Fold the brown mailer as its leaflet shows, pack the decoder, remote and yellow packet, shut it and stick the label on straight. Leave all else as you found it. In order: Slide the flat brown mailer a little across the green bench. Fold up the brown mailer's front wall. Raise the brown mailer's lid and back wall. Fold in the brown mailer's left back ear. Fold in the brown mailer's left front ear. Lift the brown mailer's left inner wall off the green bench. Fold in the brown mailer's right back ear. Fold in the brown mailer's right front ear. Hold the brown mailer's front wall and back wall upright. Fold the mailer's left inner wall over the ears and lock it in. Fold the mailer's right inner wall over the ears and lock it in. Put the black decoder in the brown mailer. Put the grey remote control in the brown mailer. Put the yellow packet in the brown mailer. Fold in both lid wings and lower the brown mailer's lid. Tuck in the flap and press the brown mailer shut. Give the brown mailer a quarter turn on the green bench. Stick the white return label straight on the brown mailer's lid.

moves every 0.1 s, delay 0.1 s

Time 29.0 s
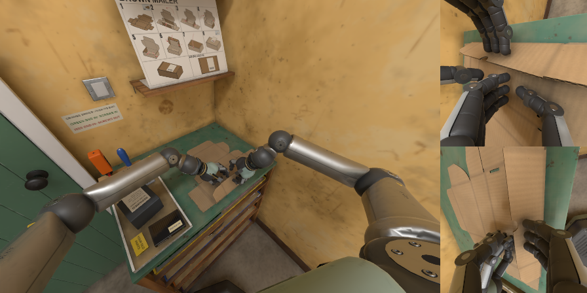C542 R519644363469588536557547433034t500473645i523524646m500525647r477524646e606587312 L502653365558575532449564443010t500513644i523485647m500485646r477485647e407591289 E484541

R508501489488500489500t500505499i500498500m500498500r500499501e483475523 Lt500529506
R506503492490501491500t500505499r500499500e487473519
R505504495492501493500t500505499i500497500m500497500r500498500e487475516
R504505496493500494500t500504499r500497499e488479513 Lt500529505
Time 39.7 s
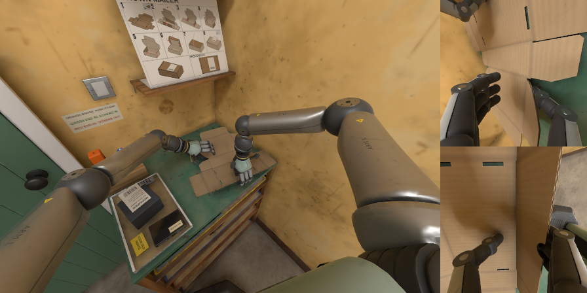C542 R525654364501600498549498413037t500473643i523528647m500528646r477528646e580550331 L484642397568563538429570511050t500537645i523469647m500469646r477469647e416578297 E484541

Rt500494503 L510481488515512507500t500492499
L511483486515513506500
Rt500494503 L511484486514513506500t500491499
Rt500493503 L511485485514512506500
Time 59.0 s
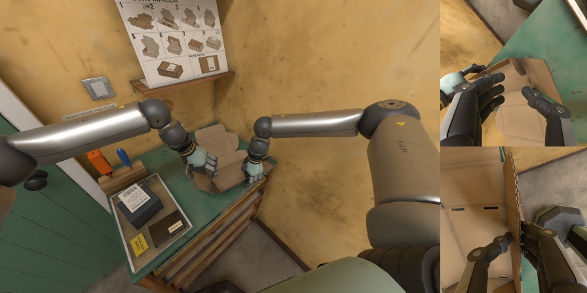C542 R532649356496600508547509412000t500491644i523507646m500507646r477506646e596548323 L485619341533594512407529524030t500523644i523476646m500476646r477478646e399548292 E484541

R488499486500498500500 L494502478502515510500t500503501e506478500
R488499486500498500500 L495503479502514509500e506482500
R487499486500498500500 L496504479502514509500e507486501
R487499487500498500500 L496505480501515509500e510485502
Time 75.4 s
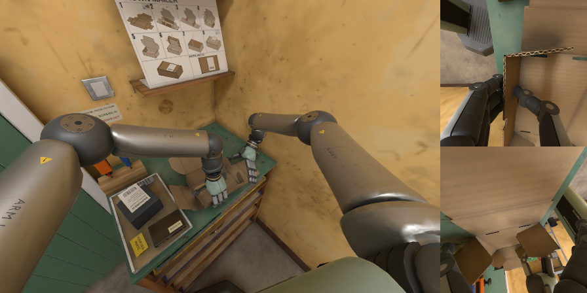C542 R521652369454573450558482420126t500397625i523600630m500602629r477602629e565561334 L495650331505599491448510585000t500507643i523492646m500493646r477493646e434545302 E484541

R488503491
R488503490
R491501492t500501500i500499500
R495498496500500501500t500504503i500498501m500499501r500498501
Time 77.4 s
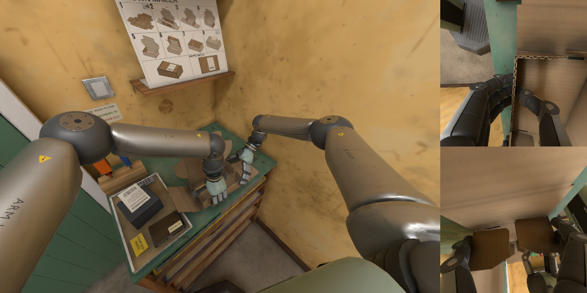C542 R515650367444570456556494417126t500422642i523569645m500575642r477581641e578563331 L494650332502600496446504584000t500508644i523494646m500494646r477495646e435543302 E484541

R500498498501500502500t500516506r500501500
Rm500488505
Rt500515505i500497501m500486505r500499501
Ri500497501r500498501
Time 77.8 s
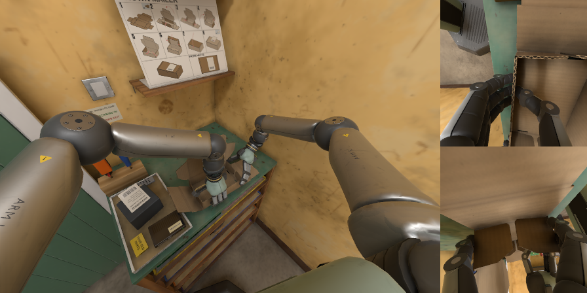C542 R515650367442569457556495417126t500426644i523565647m500575644r477582641e579563331 L494650332501600497446504584000t500508644i523494646m500494646r477495646e435543302 E484541

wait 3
Lt500481490i500512495m500513494r500512494
R499501497500500500500 Lt500493497i500504498m500505498r500504498
R499502497499500500500 Lt500501500i500499500m500499500r500499500
R499502498498500499500
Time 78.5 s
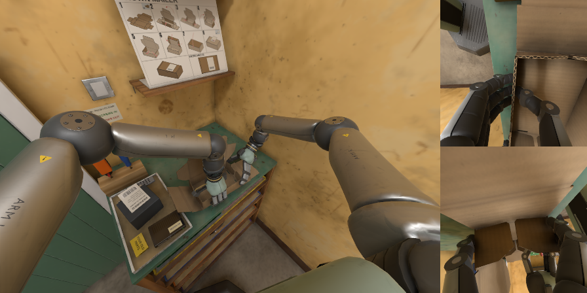C542 R516650367442569457556495417126t500426644i523564648m500575644r477581641e579563331 L494650332501600497446504584000t500509644i523493646m500493646r477494646e435543302 E484541

R498503498 L499500500t500501500
L499494499t500501500i500500499m500500499r500500499
L500486498501500500500t500503500i500498500m500498500r500498500
Rm500485505r500498501 L500477497502500501500t500507500i500493500m500492500r500492500
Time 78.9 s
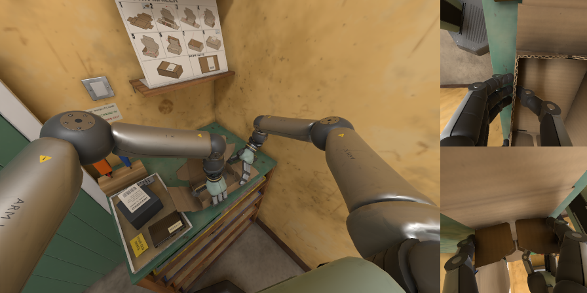C542 R515651367443569455555492417126t500427645i523564648m500575644r477581641e577563331 L494648332501600497446503584002t500511645i523491646m500491646r477492646e435542301 E484541

L501471496t500511500i500489500m500489500r500488500
R500500497 L500471495501498500500t500511500i500489500m500488500r500488500
L497473493501496500500
R499500498m500484505r500497502 L490480489501492499500t500504500i500496501
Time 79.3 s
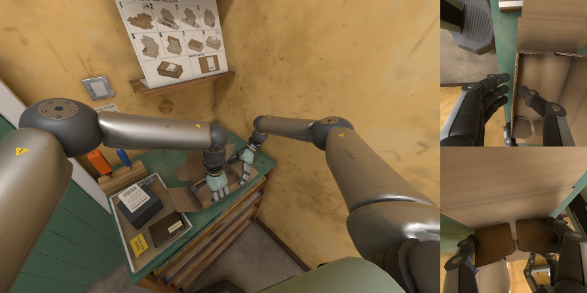C542 R515651367443569455556492417126t500427645i523563648m500575644r477581641e577563331 L494637331501600499444501583022t500521645i523481646m500481646r477481646e432535300 E484541

R499500497 L484485484501488497500e473492494
R498501497 L479489481502484496500
R498501496t500513504 L477490480501482496500
R498500496 L477491479501482496500
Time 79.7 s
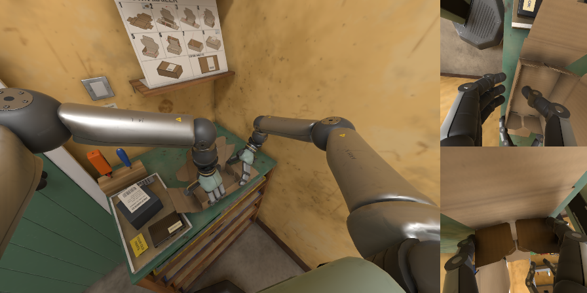C542 R515651366443569455556492417126t500427645i523563648m500575644r477582642e578563331 L486631324505600502427502568028t500523645i523478647m500478646r477478646e418532297 E484541

R498500497 L477491479501482496500
R498501497t500512503i500499500 L478493480501483496500
R498501496t500511503 L478494481500483497500
R498500496 L479495482500482497500
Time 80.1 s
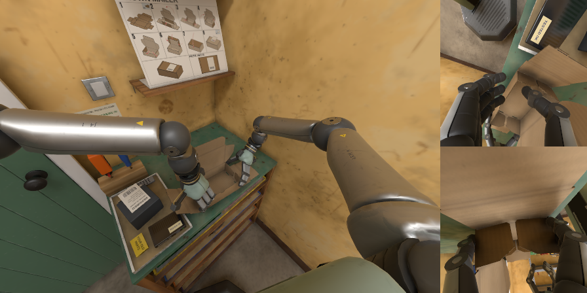C542 R514651365443569455556492417126t500427645i523564647m500575644r477582642e579563331 L477627315510599506412506546028t500523645i523478647m500478646r477478646e403533291 E484541

R498500497m500485504 L481497484500482497500
R498501497t500510503i500500501r500497501 L481500485499482497500e478502487
R498501497m500487504 L482501486499482498500
R498501496t500509503 L483502487499482498500
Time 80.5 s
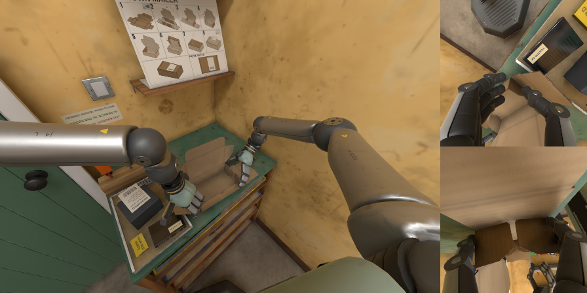C542 R514651365443569455556492417126t500427644i523564648m500575644r477581642e579564331 L469627310512599508403510520028t500523645i523478647m500478646r477478646e393534285 E484541

R498501496t500510503m500485505 L483503488499482498500
R498501496t500512504i500498500m500484505r500496502 L483503489498482498500
Rt500514504 L484504488498482498500
R498501497m500483505 L484504488499482498500
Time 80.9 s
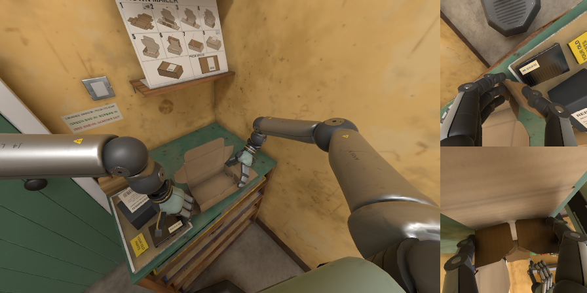C542 R513651364443569455556492417126t500426644i523564648m500575644r477581642e580564331 L463629306512599509401513496028t500523645i523478647m500478646r477478646e385537280 E484541

R498501496r500496502 L484504488499482499500
R498501496m500484505 L484503489499482499500
R498501496t500513504 L484503489499482498500
R498501496 L484504488498482498500e484502485
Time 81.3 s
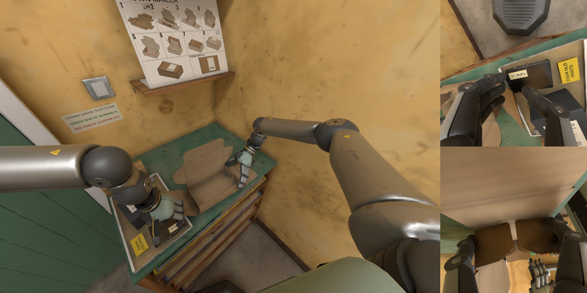C542 R513651363443569455556492417126t500427644i523564648m500575644r477581642e581564331 L456630301512599511406515469028t500523645i523478647m500478646r477478646e378539275 E484541

Rt500512504i500499500 L484504488498482498500e487503486
R499501497 L485503489499482498500
R499501497 L485504489499482498500
R499501497 L485504491499483499500
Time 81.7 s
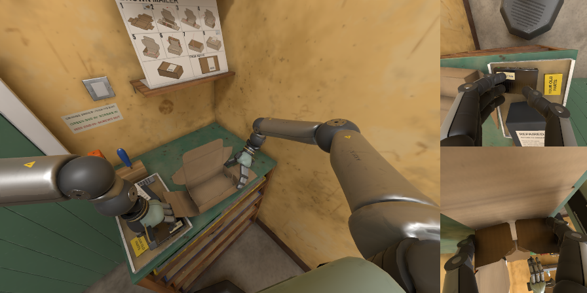C542 R512651362443569455556492417126t500426645i523564648m500575644r477580642e581564330 L449632297512599512419517444028t500523645i523478647m500478646r477478646e372541268 E484541

L486505493499484499500
L487508496499486499500
L488511500499489499500
L490515506499493499500
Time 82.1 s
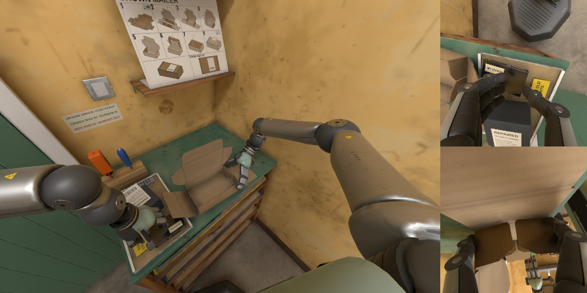C542 R512651362443569455556492417126t500426645i523563648m500575644r477580642e581564330 L443635295511599513434517427028t500523645i523478647m500478646r477478646e368545264 E484541

L491519511500496499500
L493518510
L495512508
L497506504
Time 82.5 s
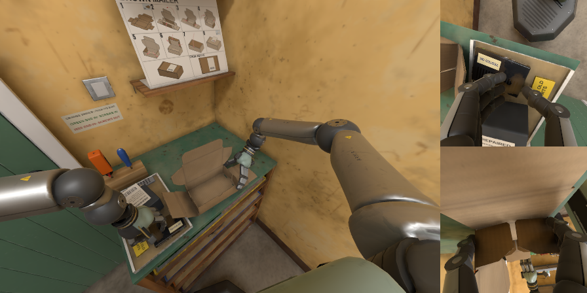C542 R512651362443569455556492417126t500426645i523564648m500575644r477580642e581564330 L440643299511599513438517423028t500523645i523478647m500478646r477478646e367550263 E484541

hold
R500501498501500500500
hold
hold
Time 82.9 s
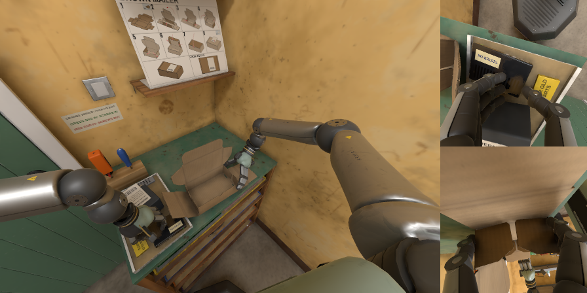C542 R512651362444569455556492417126t500426645i523563648m500575644r477580642e581564330 L439644300511599513438517424028t500523645i523478647m500478646r477478646e367550263 E484541

hold
L501499499
L502499499
Le503496503
hold
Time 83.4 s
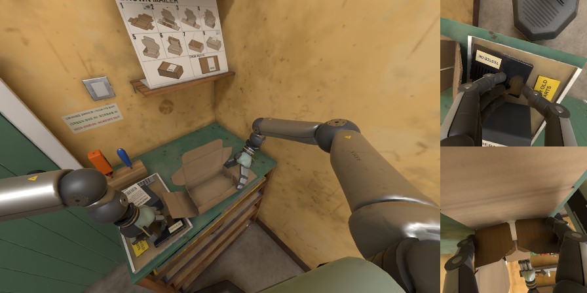C542 R512651362444569455556492417126t500426645i523563648m500575644r477580642e581564330 L439644300511599513438517424028t500523645i523478647m500478646r477478646e368549263 E484541

hold
hold
R500499499500500500500t500511503r500495502
hold
hold
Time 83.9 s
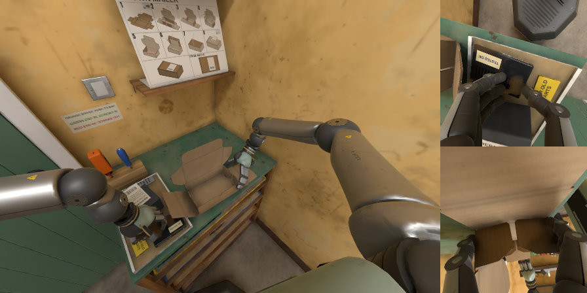C542 R512650362444569454556491418126t500426644i523563648m500574644r477580642e581564331 L439643300511599513438517424028t500523645i523478647m500478646r477478646e368549263 E484541

hold
Rt500511503m500486504r500497501 L501505494501499500500t500501500i500499500r500499500
Rt500505502m500494502r500499501 L501510491501498499500t500505500i500495500m500496500r500496500
Rt500500501i500501500m500501500r500501500 L501508493t500508500i500492500m500492500r500492500
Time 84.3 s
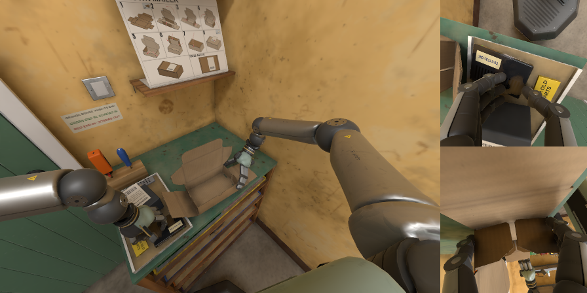C542 R512650362444569455556491418126t500426644i523563648m500574644r477579642e581564330 L440645298511598514439518423028t500524645i523478647m500478646r477478646e367551262 E484541

Rt500499500 L500502497501499500500t500508500i500492500m500492500r500492500
hold
Rr500499500
Rt500503501
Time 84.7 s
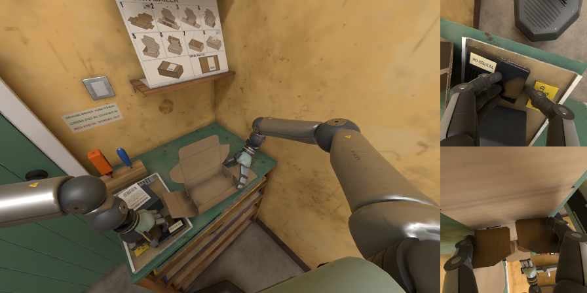C542 R512650362444569455556491418126t500422643i523564648m500577644r477582641e581564330 L440646297511598515440519422044t500531645i523470647m500470646r477470646e367551262 E484541

hold
Rt500504502m500497501r500498501
Rt500504502
Rt500505502m500496501r500497501
R501499498501500501500t500506502
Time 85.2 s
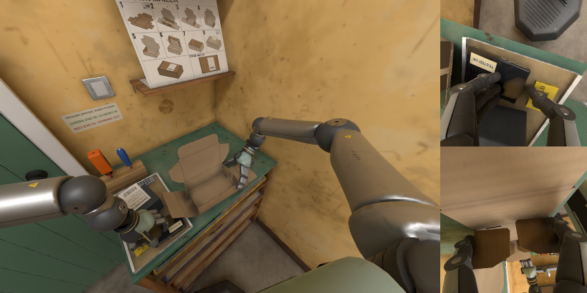C542 R512650362444569455556491418126t500422643i523564648m500577644r477581641e581564330 L440646297511598515440519422045t500532645i523469647m500469646r477469646e367551262 E484541

Rm500496502r500497501
Rt500506502m500495502
Rt500506503r500497502
Rt500506503
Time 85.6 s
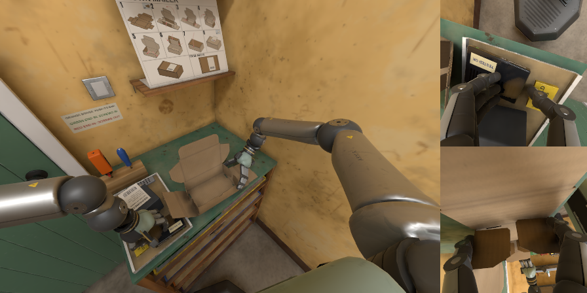C542 R512650362443569455556492417126t500423643i523564648m500577644r477581641e582564330 L440646297511598515440519422045t500532645i523469647m500469646r477469646e367551262 E484541

Rt500507503m500494502
Rm500494503r500496502 L504496501499501501500
Rt500508503 L510488505496501503500
Rm500493503r500495502 L515482509494500505500
L518480511493500505500e529477532
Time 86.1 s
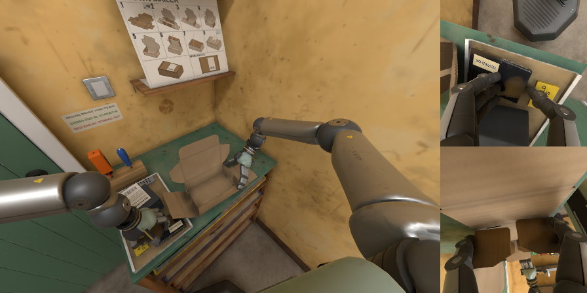C542 R512650362444569455556492417126t500424644i523564648m500577644r477581641e582564330 L442643299509599511439514422045t500532645i523469647m500469646r477469646e373547270 E484541

Rt500508503 L518479512492501506500e533469531
Rm500492503 L515479512491502507500e540464529
Rt500508503 L514480515491504508500e544465527
Rm500492503 L512482518491507508500e547470524
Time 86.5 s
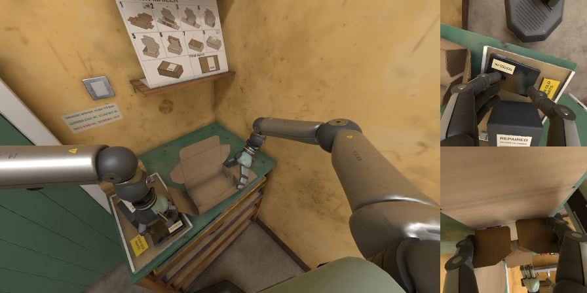C542 R512650362443569455556492417126t500424644i523564648m500576644r477580641e582564330 L449635304499600499436498423045t500532645i523469647m500469646r477469646e389532282 E484541

Rm500492503r500496502 L510485521492509508500e546472520
Rt500508503 L508487523493511507500e548474516
Rm500492503 L507489524494512506500i500499499e548478513
Rm500491503 L508491525495512506500e546485512
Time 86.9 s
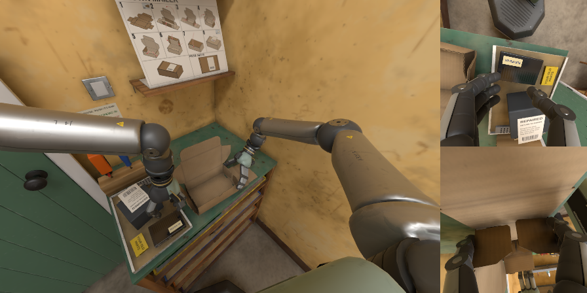C542 R512650362443569455556492417126t500425644i523564648m500576644r477580642e582564330 L453628314486598488427482435045t500532645i523469647m500469646r477469646e409521289 E484541

Rt500509503m500490504r500503499 L511494523497510505500e541494512
Rt500514504i500496500m500488504r500501500 L514498520498507503500i500499500e534500510
Rt500518505i500494501m500486504r500498501 L515501517500504500500
Rm500486505r500495503 L516504514503502497500
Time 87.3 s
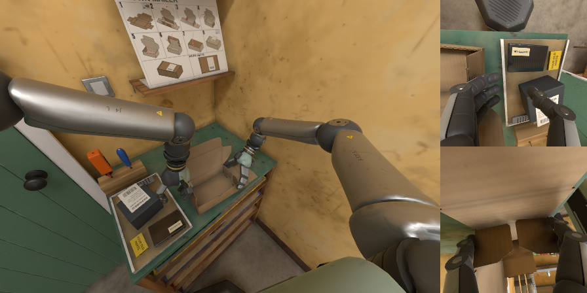C542 R512650362443569455556492417126t500427645i523562648m500576644r477582641e582564330 L459627325479597486420475446045t500532645i523469646m500469646r477469646e424519293 E484541

Rt500515505r500494503 L516506510505500494500t500502500i500497500m500498500r500498500
Rt500513504i500497501r500496503 L514507508507500491500i500496501
Rt500512503i500498500m500487504r500496502 L510508506509500489500t500502500r500497501
Rt500511503i500499500 L508509504511501487500i500496501m500497501
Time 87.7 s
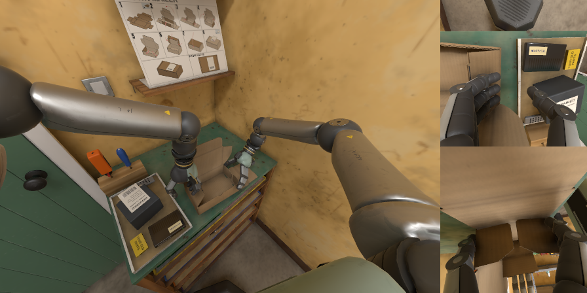C542 R512650362443569455556492417126t500427645i523561648m500576645r477582642e581564330 L465630329491599495417489445048t500534645i523468647m500468646r477468646e419523293 E484541

Rt500510503 L506510503512501486500i500496500r500497500
Rt500509503m500489504r500497501 L506511503512500485500t500501500m500499500
Ri500501500r500498501 L507512503512500486500
Rt500508503m500490503 L507514504512501488500m500498500r500498500e473517493
